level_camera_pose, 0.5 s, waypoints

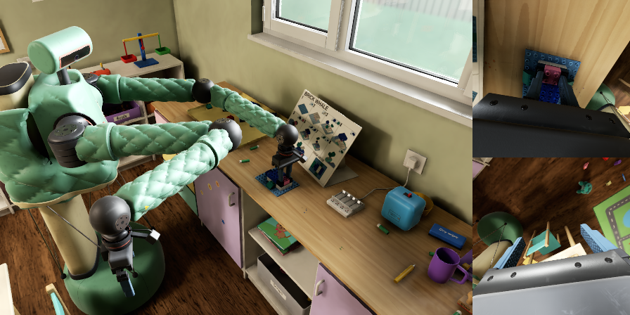R -302 754 553, 0 100 0, 24 0 -97, 110. L 177 931 1152, 0 100 0, -83 0 -56, 31. Camera 1712, -2 58 81, 100 3 0
R425688388500600500524500403110 L544733538500600500417500444031

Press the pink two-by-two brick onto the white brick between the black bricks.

L548731541500600500417500444032
